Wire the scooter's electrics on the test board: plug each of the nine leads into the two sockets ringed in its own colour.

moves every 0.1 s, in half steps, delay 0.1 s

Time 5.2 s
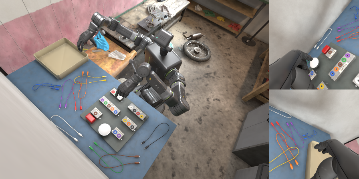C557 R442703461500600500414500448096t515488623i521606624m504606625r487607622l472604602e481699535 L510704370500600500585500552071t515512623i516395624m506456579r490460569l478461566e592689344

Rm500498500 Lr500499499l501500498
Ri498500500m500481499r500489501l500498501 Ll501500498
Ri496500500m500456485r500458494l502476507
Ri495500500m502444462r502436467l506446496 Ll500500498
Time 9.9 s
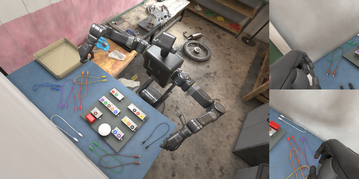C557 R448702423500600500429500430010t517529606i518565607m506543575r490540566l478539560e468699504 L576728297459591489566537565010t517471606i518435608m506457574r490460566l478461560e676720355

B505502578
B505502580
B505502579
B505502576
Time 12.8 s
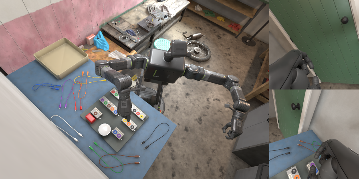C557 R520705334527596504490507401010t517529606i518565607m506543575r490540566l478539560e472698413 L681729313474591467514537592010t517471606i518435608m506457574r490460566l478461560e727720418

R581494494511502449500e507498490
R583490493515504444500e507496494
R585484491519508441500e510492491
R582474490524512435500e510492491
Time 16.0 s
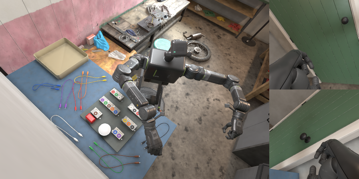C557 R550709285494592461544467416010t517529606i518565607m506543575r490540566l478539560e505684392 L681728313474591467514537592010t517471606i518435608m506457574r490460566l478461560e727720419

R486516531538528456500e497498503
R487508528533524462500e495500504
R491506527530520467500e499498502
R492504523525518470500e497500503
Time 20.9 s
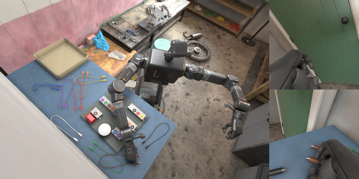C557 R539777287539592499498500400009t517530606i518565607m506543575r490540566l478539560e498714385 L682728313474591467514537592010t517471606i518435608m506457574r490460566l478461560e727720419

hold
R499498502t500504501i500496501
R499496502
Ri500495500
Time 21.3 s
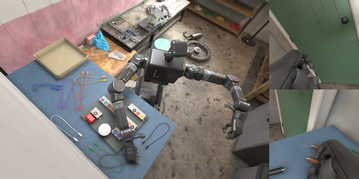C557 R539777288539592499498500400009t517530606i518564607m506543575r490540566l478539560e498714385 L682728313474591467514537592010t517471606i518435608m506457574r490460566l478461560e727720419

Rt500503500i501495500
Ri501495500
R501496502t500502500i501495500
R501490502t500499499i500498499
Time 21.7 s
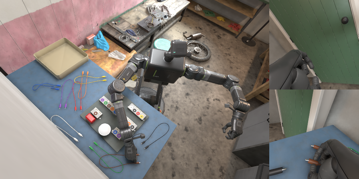C557 R539776288539592499498500400002t518534607i518559608m506543575r490540566l478539560e498714385 L681728313474591467514537592010t517471606i518435608m506457574r490460566l478461560e727720419

R499484502t501503497i501496497m500500498r500500498l501500498
R497472503498498501500t501507495i501493495m500500497r500500497
R495462504497498503500t501504498i501496498m500500497l501500497
R488442503494494510500t500504499m500500497r500500497
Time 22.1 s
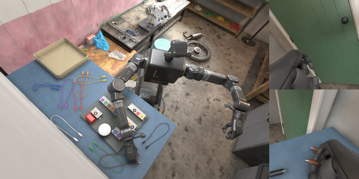C557 R539773288539592499499500400001t518534605i519557607m506543572r490540564l479539558e497713386 L681728313474591467514537592010t517471606i518435608m506457574r490460566l478461560e727720419

R478422504493492519500m500500497r500500497l501500497e500452508
R466410503492490523500m500500497r500500497e500446515
R454406505490488524500i500496498m500500497r500500497l500500498e495448520
R445406505489488526500i500495498m500500497r500500497l500500498e492458517
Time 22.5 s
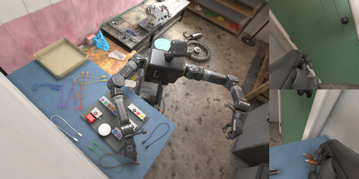C557 R533757288526596496505494400001t518534606i519557608m506544569r490540561l479539555e496704388 L682728313474591467514537592010t517471606i518435608m506457574r490460566l478461560e727720419

R446410507489488526500e490464517
R445408505489486526500m500500497r500501498l500501498e495466518
R447408504490488524500e500468515
R448408506490488524500e502468514
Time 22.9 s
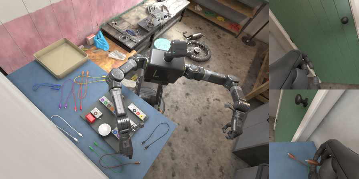C557 R523740288511599490515488402001t518534606i519557608m506544566r490540559l479540553e494695393 L681728313474591467514537592010t517471606i518435608m506457574r490460566l478461560e727720419

R448408508489488526500m500501498r500501499l500501499
R451406510489488526500
R456404514489488526500
R471404523489488526500r499501499l500501499
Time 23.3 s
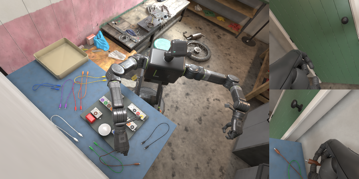C557 R510718289492598481528484405001t518534606i519557608m506544563r490541557l478541552e494688396 L681728313474591467514537592010t517471606i518435608m506457574r490460566l478461560e727720419

R486402533489488526500e500456529
R494398539489488526500e503450534
R497400542490488525500e505454534
R497402542490488525500e505460532
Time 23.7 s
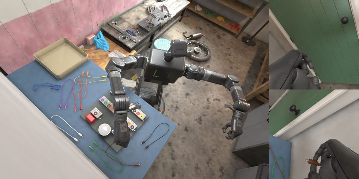C557 R507700294477593472538482409001t518534606i519557608m506545563r490542557l478542551e494679402 L681728313474591467514537592010t517471606i518435608m506457574r490460566l478461560e727720419

R499402540490488525500e506466529
R497402540490488524500e508466529
R499400542488486524500e510464528
R497400542489488526500e514466527
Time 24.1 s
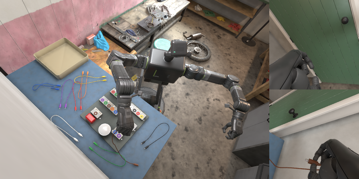C557 R506676303462584461550483415001t518534606i519556608m506545563r490542557l478542551e495671409 L681728312474591467514537592010t517471606i518435608m506457574r490460566l478461560e727720419

R497404542490488525500e517470522
R497404540490488525500e518472520
R497404540488488524500e520472519
R499406540488488524500
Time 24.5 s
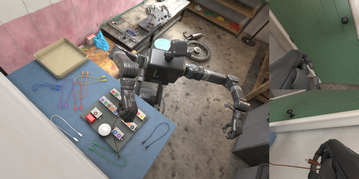C557 R505658309453574452560487421001t518534606i519556608m506545563r490542557l478542551e498664415 L682728313474591467514537592010t517471606i518435608m506457574r490460566l478461560e727720419

R496414538489490522500
R496428532493492519500
R496444524496494514500
R497460518496496509500
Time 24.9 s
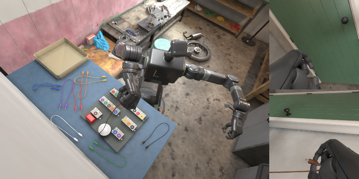C557 R505638317446561443568492427001t518534606i519556608m506545563r490542557l478542551e502660418 L681728313474591467514537592010t517471606i518435608m506457574r490460566l478461560e727720418

R497474511497498505500
R498486507
R497494505
hold
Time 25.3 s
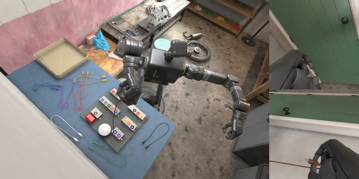C557 R505634318444559441569493428001t518534606i519556608m506545563r490542557l478542551e505658417 L681728313474591467514537592010t517471606i518435608m506457574r490460566l478461560e727720418

hold
hold
hold
hold
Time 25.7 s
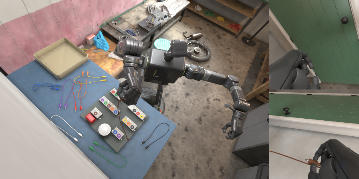C557 R505634319444559441569493428001t518534606i519556608m506545563r490542557l478542551e505658417 L681728313474591467514537592010t517471606i518435608m506457574r490460566l478461560e727720418

hold
hold
hold
hold
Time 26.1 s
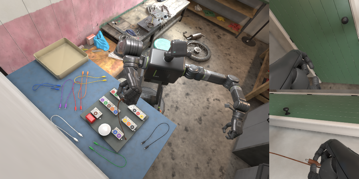C557 R505634319444559441569493428001t518534606i519556608m506545563r490542557l478542551e505658417 L681728313474591467514537592010t517471606i518435608m506457574r490460566l478461560e727720418

hold
hold
hold
hold
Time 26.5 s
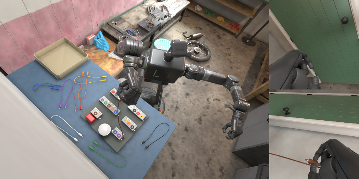C557 R505634319444559441569493428001t518534606i519556608m506545563r490542557l478542551e505658417 L681728313474591467514537592010t517471606i518435608m506457574r490460566l478461560e727720418

hold
hold
hold
hold
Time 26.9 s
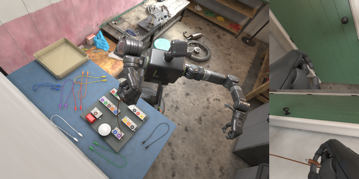C557 R505634319444559441569493428001t518534606i519556608m506545563r490542557l478542551e505658417 L681728313474591467514537592010t517471606i518435608m506457574r490460566l478461560e727720418

hold
hold
R513498503
R532500502t501504499r500501500l501500501
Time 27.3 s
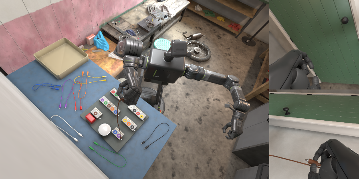C557 R505634318444559441569493428001t518534606i519556608m506545563r490542557l478542551e505658417 L681728313474591467514537592010t517471606i518435608m506457574r490460566l478461560e727720418

R554502500500498500500i501496498m500500501e512490505
R570504497500496500500e519490503
R588506496500494500500l500499501e527488499
R602510494500494500500e536490494
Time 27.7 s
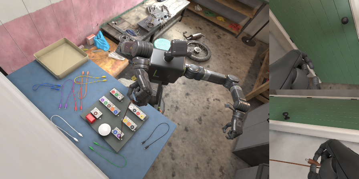C557 R518635318446559440570493429002t518534607i519556608m506545564r490543557l478542552e508656418 L681728313474591467514537592010t517471606i518435608m506457574r490460566l478461560e727720419

R609508495498494501500t500504498m500500501r500500501e543488492
R609508495500494500500e548492487
R607506495e551500475
R609508495499496498500e557500474
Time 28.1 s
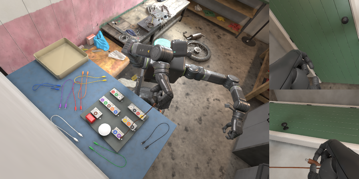C557 R541637316448558438573493432001t518534606i519556608m506545565r490543558l478541552e516654416 L682728313474591467514537592010t517471606i518435608m506457574r490460566l478461560e727720418

R608510493499496498500e564500478
R610508494498496501500e576500481
R609508497e584504481
R605514496500498500500e580514474
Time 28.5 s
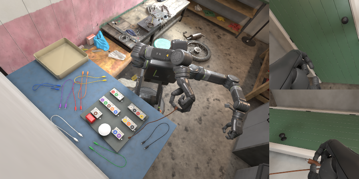C557 R562639315450558436575493434001t518534606i519556608m506545565r490543558l478541552e530654412 L681728312474591467514537592010t517471606i518435608m506457574r490460566l478461560e727720418

R586538497e541520470
R562566497e496522470
R518584503e447516482
R475590513498502499500t501504498e415506499
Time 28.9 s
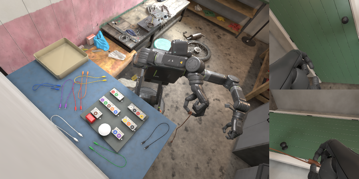C557 R581647314450559436575493434001t518534606i519556608m506545565r490543558l478541552e538658406 L682729313474591467514537592010t517471606i518435608m506457574r490460566l478461560e727720418

R439580525499504498500t501505498i501495498r500500499
R418564535500504500500i501495497m500500499l501500499
R411554537500506500500t501506497i501494497m500500498
R408552536502508499500t501507496i501493496r500501499l500501499e414512534
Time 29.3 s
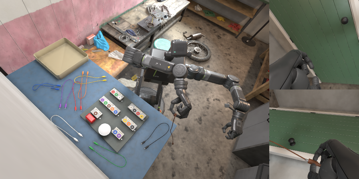C557 R569666318448558437573492433001t518534606i519556608m506545564r490542557l478541552e517659408 L681728313474591467514537592010t517471606i518435608m506457574r490460566l478461560e727720418

R406550536502508499500t501508496e421514537
R406550536502510499500e423518538
R406550536502512499500r500500499e427522537
R406548536501512502500e434526537
